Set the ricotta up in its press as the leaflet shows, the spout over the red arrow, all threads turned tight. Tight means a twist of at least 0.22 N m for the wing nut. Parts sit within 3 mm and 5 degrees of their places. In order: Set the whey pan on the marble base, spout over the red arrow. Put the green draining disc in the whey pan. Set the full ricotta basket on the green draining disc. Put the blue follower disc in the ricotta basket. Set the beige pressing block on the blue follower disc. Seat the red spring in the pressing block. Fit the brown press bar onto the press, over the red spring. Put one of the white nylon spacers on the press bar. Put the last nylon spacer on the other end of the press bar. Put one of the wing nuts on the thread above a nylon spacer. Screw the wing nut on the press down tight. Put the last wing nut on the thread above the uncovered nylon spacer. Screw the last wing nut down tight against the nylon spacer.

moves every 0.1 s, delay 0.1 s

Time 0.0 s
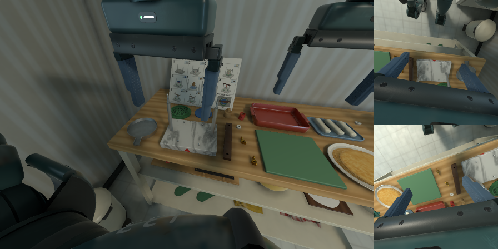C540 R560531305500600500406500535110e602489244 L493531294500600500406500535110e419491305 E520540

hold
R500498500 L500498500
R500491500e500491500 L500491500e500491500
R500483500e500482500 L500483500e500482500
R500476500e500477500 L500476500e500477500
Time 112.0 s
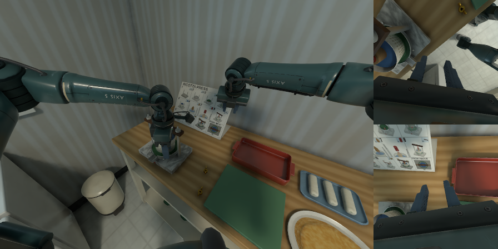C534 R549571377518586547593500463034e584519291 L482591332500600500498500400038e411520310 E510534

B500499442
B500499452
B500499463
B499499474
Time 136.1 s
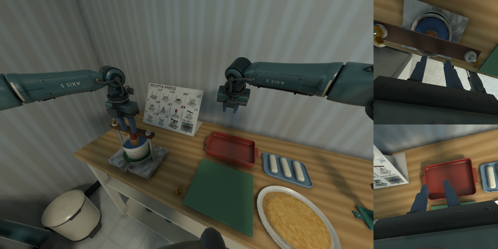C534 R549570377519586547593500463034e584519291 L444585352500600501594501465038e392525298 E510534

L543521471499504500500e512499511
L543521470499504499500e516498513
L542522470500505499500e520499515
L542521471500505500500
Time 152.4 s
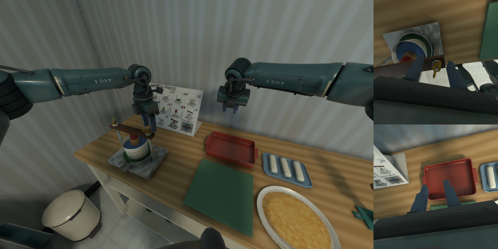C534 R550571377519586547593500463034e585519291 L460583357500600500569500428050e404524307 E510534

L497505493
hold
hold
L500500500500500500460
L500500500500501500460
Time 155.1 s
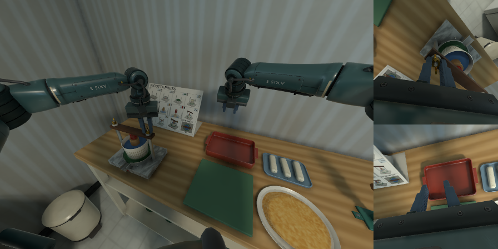C534 R549571377519586547593500463034e584519291 L459584355500600500400500503017e401530307 E510534

L499500499500521500500
hold
hold
hold
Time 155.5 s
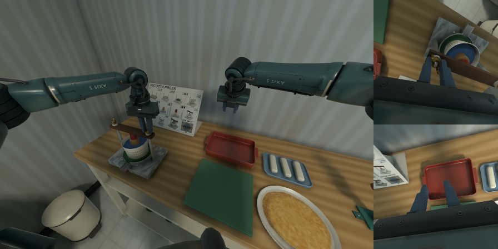C534 R549570377519586547593500463034e584519291 L459584355500600500402500521017e401529306 E510534

L499500500500511500500
L499500500500521500500
L499500500500525500500
L499500500500524501500
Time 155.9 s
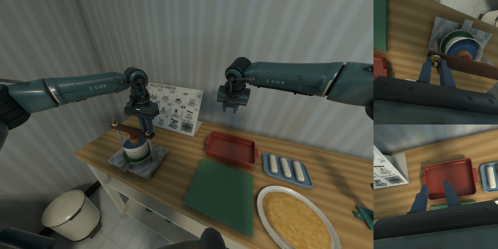C534 R549570377519586547593500463034e584519291 L459584355500600500409500541018e401530307 E510534

L499500500500516501500
hold
L499500499500503500500
hold
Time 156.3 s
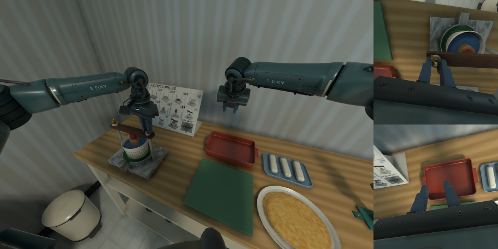C534 R549571377519586547593500463034e584519291 L459584355500600500415500552018e401530307 E510534

L499500499500502500500
L499500500500500500500
L499500500500498500532
hold
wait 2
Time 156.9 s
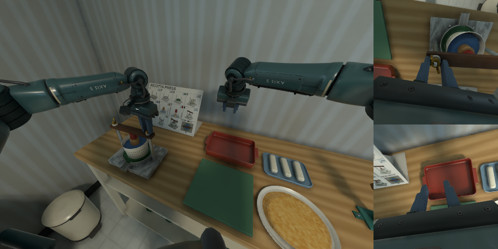C534 R549570377519586547593500463034e584519291 L459584355500600500414500551033e401530307 E510534

hold
hold
hold
hold
L501485499
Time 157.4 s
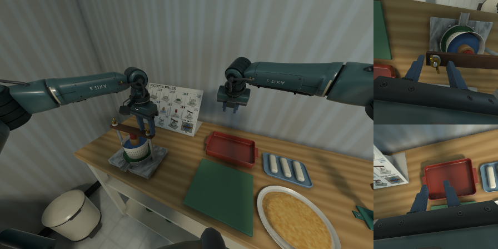C534 R549570377519586547593500463034e584519291 L459584355500600500414500551050e401530307 E510534

L500470497
L499462486e495483492
L497465473e488484487
L494471459e481488482
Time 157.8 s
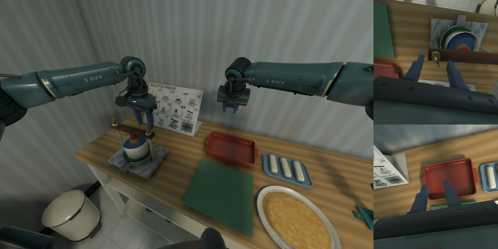C534 R549571377519586547593500463034e584519291 L459572351500600500414500551050e399525304 E510534

L493477452
L494482455
L496486465
L498493480
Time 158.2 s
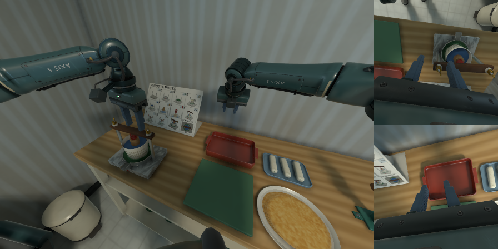C534 R549571377519586547593500463034e585519291 L456563334500600501414500551050e391523297 E510534

L499498493
hold
hold
hold
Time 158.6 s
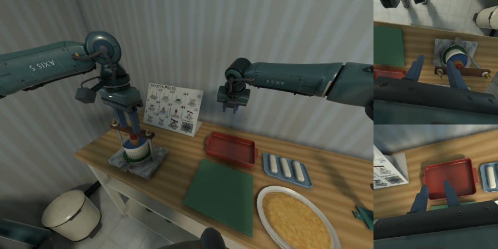C534 R549571377519586547593500463034e584519291 L455562330500600500414500551050e390523296 E510534

hold
hold
hold
hold
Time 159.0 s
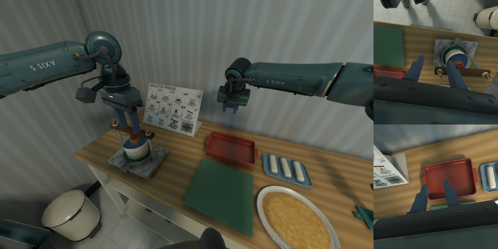C534 R549571377519586547593500463034e584519291 L455562330500600500414500551050e390523296 E510534

hold
hold
hold
hold
